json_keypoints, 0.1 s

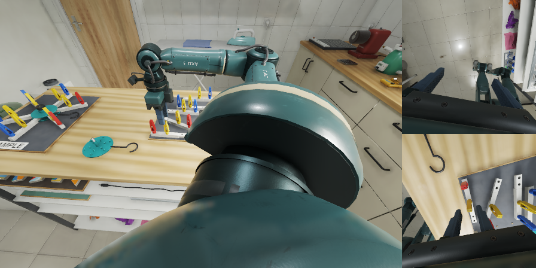R 378 -411 106, 1 0 -100, 34 -94 1, 34. L 292 319 165, 0 0 -100, 0 -100 0, 110. Base. Head -65 45. Camera 64 -74 457, 30 -64 -70, -90 -43 0
{"right": {"points": [377.1, -411.1, 226.3, 369.1, -386.1, 106.1, 387.3, -436.6, 106.4]}, "left": {"points": [291.6, 319.7, 285.2, 292.0, 254.3, 165.4, 291.9, 384.3, 165.1]}, "base": [0.0, 0.0, 0.000], "head": [-1.128, 0.781]}

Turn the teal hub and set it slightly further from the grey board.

{"right": {"points": [400.4, -394.5, 247.3, 392.2, -369.4, 127.1, 410.6, -420.3, 127.4]}, "left": {"points": [291.9, 320.0, 285.1, 292.2, 254.7, 165.3, 292.1, 384.7, 164.9]}, "base": [0.0, 0.1, 0.000]}
